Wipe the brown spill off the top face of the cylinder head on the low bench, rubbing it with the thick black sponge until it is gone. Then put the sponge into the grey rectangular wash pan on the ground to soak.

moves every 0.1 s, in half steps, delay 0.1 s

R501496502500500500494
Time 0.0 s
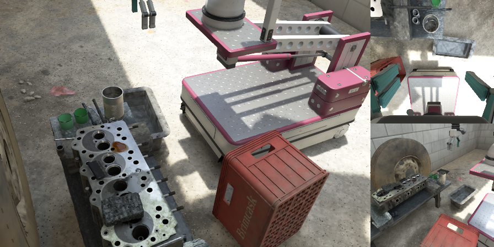C542 R474634530501600500457500590120e521505561

R502498487
R502500466499502502482
R502504439496502507500
R503506413495502510495
R505506400494502508500
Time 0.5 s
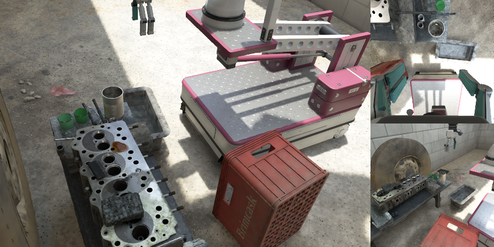C542 R474635521497600498458500591100e519505558

R504506396494502508500
R504506396495502510500
R503506394495502510500
R504506396494504508500
R503508399494504508500
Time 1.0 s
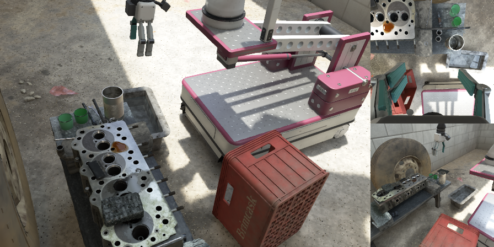C542 R475638492489599495460501592100e516510543

R502508397493502511500
R502506397493502511500
R503506399494502508500
R503506399494502508500
R502506397495502510500
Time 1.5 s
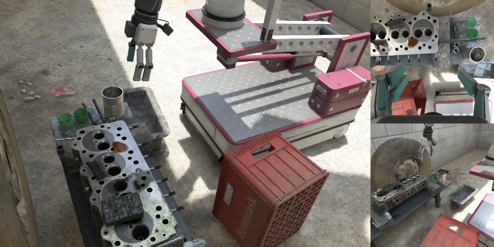C542 R475641463481598490462502593100e516517526

R503506399493502511500
R503506399493502511500
R503506399495502510500
R503506399495502510500
R503506399495502510500
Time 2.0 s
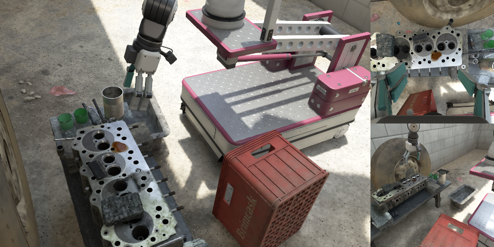C542 R476643434472595487464503593100e520529508

R503504399495502510500
R502506397493502511500
R503506399493502511500e508572445
R503506399495502510500
R501506399495502510500
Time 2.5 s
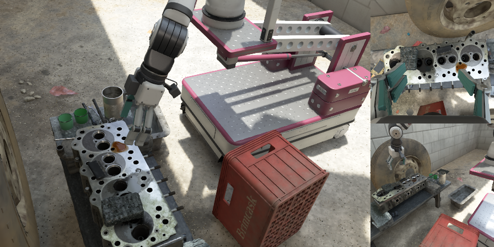C542 R477646406464592484467504594100e523547491

R501506401495502510500
R502504418495502510500
R502502439494500508500
R501498462495500506500
R498496486
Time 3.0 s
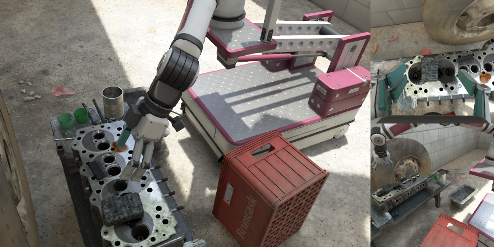C542 R478649383457588481468504595100e526574479

hold
hold
hold
hold
hold
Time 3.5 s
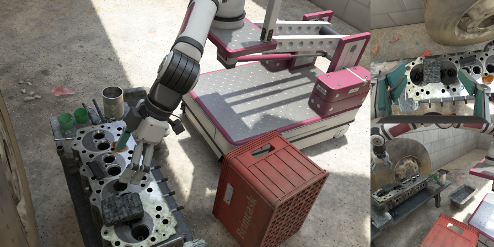C542 R478649382456588481468505595100e526578478

R499492502
R499490504
hold
hold
hold
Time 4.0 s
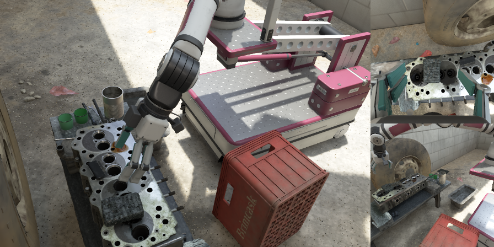C542 R478648382456588481468505595100e526576478

R501500502
R501510502e499518498
R501526502e501530496
R501540502e503540497
R502544501e505544494
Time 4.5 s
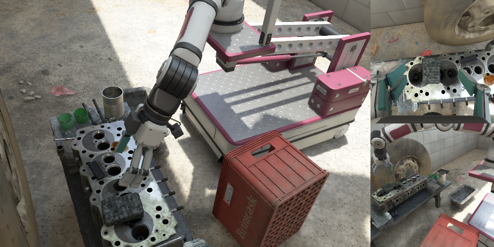C542 R477653383456588481468505595100e526580478

R501550502e503546497
R501542502e501542498
R501536502e501540498
R501534502e504540499
R501534502e504540499
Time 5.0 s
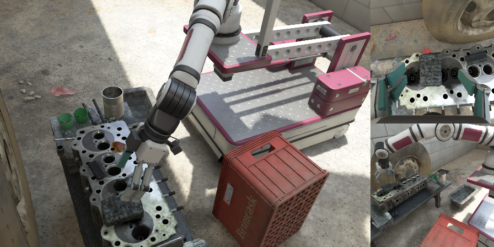C542 R478666382456588481468505595100e526591477

R503532503e504540499
R502518501e502532501
Re502518499
hold
hold
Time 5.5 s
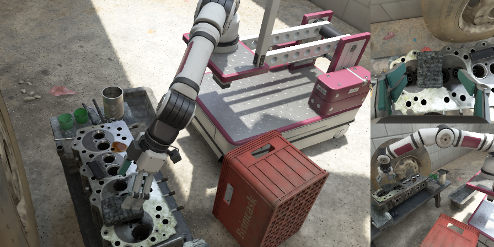C542 R478673382456588481468505595100e527599477

hold
hold
R501512496500494500500
R503530489502490499500
R499538490
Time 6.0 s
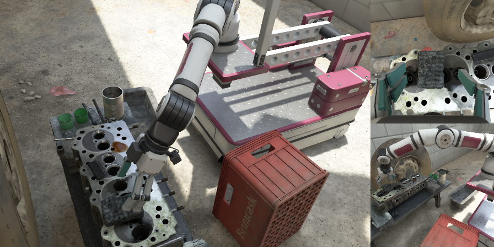C542 R478675381457588480465504594100e527600477

R494538494500498500500
R493536496
R493532498498500501488
R496518499
R496506501
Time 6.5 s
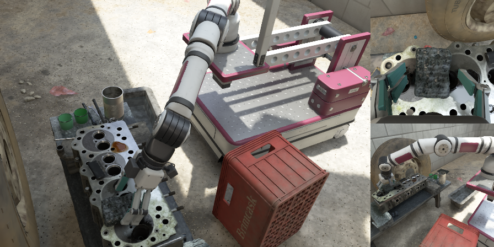C542 R476686380457588479464504593094e525611475

R498500501
hold
hold
R501494502500500500460
R501494502500500500460
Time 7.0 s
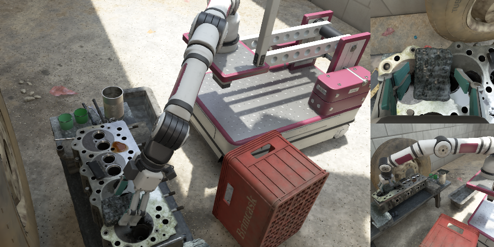C542 R476686379457588479464504593088e525613475

R501496502500500500460
R501496502500500500470
hold
hold
hold
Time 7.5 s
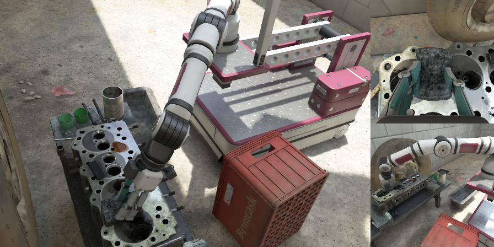C542 R476686379457588479464504593046e525613475

hold
R500476506
R498452515
R495430533
R492424555
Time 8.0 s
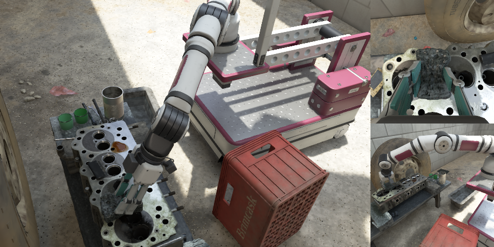C542 R476680381457588479464504593045e525607476

R488446579
R487476596
R486492605
R485496609
R484498612502500499500
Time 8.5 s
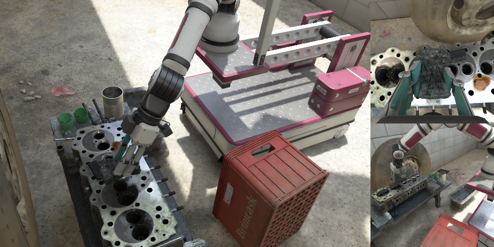C542 R472671405457588478463505593045e529576486

R485498609
R485506603
R486518598
R488524579
R493524552
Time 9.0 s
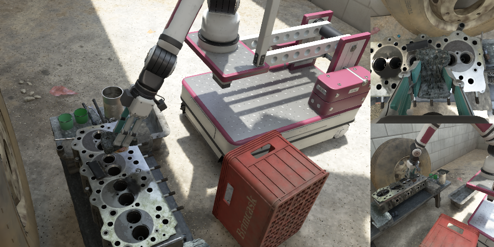C542 R467675433457588479463505593045e530560497

R497514526
hold
hold
R501496502
R501498502
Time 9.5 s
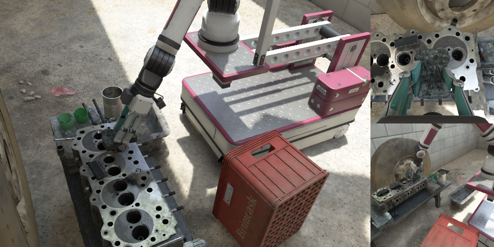C542 R467678437457588479463504593045e530560497

R501510502
R500526500
R500534500
R501530502
R494516521
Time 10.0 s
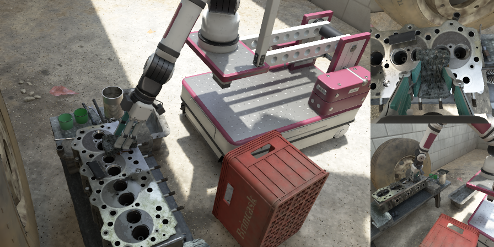C542 R466684437457588479464504593045e530564494

R483506541
R478500551
R480498544
R491498511
R504498472
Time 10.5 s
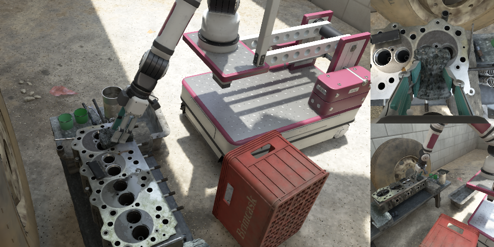C542 R462686446457588479464504593045e528563495

R521498437
R536496418
R543496428
R539496450
R519498494
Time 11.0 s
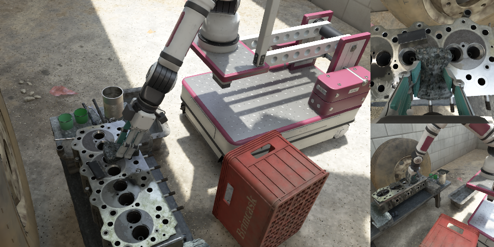C542 R469686430457588480464504593045e531568491

R500498534
R479496567
R464496586
R459498577
R465498550
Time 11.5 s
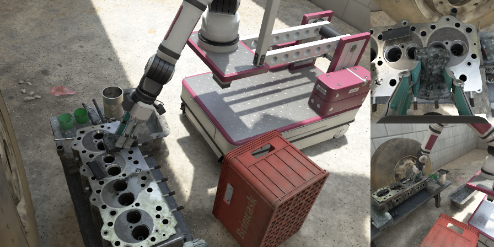C542 R465686443457588479463504593045e532564493

R483498507
R501496468
R522496435
R538496417e510526478
R541498427e513524479
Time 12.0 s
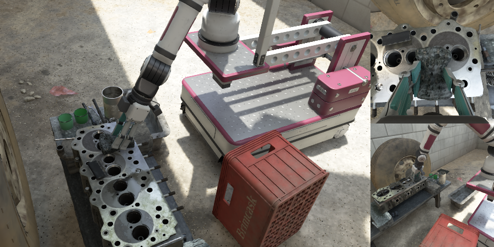C542 R465686437457588479464504593045e529565493

R534496454e518516484
R519496494e513502496
R500496534e503486510
R479498567e489476518
R465498586e480474523
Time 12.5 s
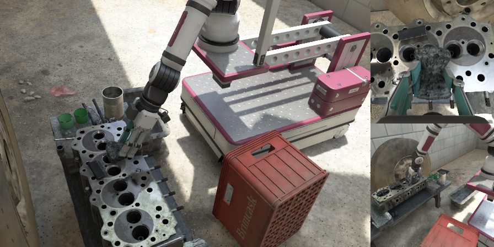C542 R470686433457588479463504593045e532567491

R460496575e473480523
R466494552e472488517
R476478532e481482520
R488456516e490470528
R487432521e489454545
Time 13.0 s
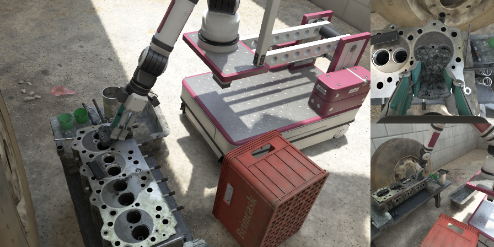C542 R462683448457588479463504593045e527561497

R479420536e483444562
R464434559e472450565
R452460575501500498500e461464558
R444482584e454476549
R446492583
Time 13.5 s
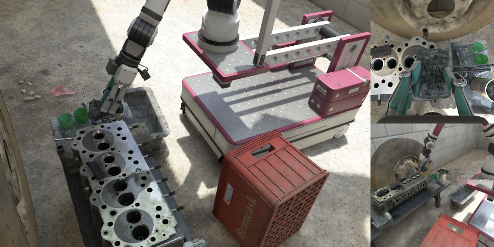C542 R452669462458588480464504593045e521548512

R456496570
R470496547
R484496524
hold
hold
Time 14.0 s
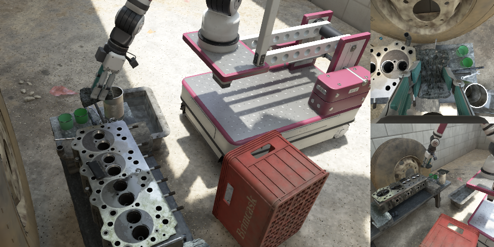C542 R443669475458588479463504593045e512545521

hold
R501496502
R501496504
R493496519
R485494540
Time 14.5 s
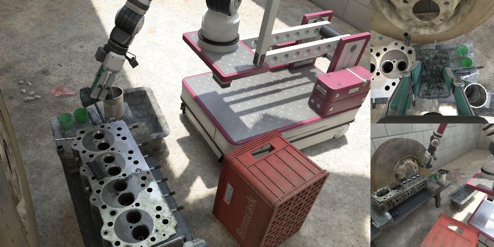C542 R443669476458588480463504593045e512545521

R476496566501502498500
R471496584
R471496599
R475496602
R481498602
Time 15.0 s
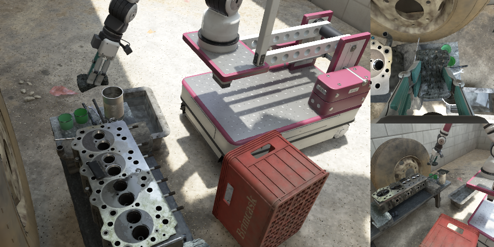C542 R436668497458589480464504593045e506542532

R487498602501500498500
R494504602
R497512601
R505524599
R511532597502502499500
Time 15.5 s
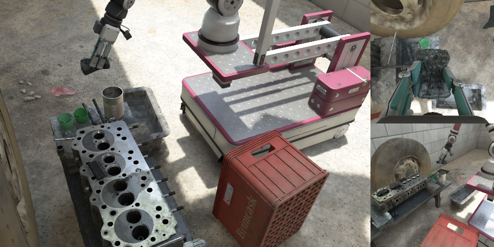C542 R433671525459589481464504593045e499540550

R516540593
R519546584e462524505
R523556583501500498500e451536498
R525562576e444544496
R528566571
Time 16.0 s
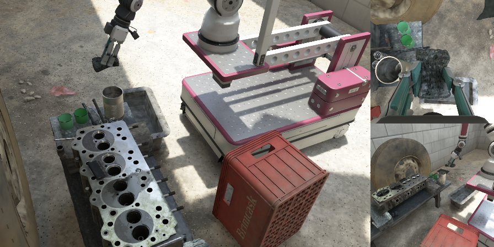C542 R438685549460590482465503593045e489545554

R531570566502502499500
R533574561
R531578555
R533580553
R533580546
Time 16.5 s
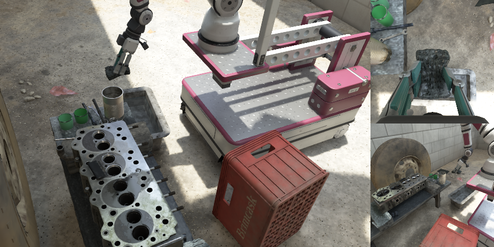C542 R446707566461590483465503594045e470564555

R534582544
R536586541e442614516
R534586538501502498500e453616516
R535588533e462618520
R534586529e472618523
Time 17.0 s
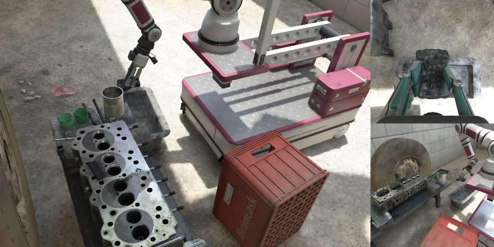C542 R455731577461591483466503594045e453593560

R534588529e479616527
R531588526e488614529
R532586524
R527568519
R519546513
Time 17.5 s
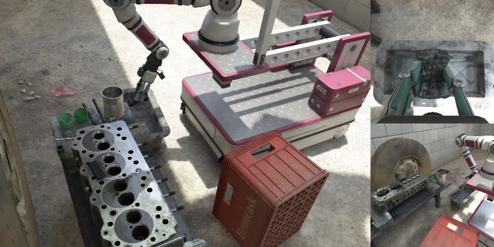C542 R463756585461591484466503594045e448624567

R510522505
hold
hold
hold
hold
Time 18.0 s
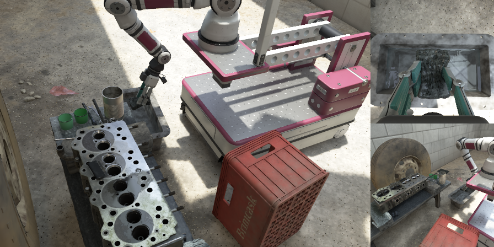C542 R465761586461591484466502594045e448632569

R501496502
R499506502
R498528501
R498554499e507554496
R498580499
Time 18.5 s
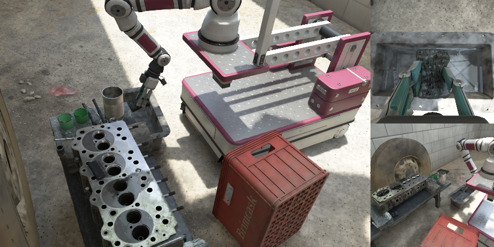C542 R465765586461591484466502594045e449635570

R500588500
R502576501
R502558499
R500544500
R500530500500500500540
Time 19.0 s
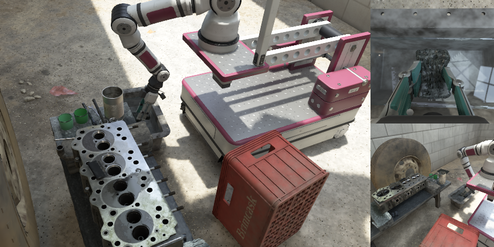C542 R464786586461591484466503594045e453653571

R500512500500500500540
R500498500500500500540
R500496500
hold
hold
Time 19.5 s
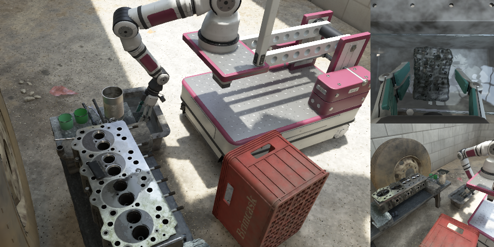C542 R464790586461591484466503594086e454657572

hold
hold
hold
hold
R502498499
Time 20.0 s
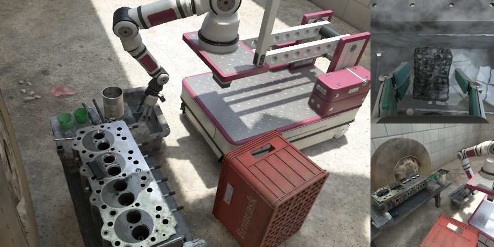C542 R464790586461591484466503594086e454657572

hold
hold
hold
R500478500
R500456500
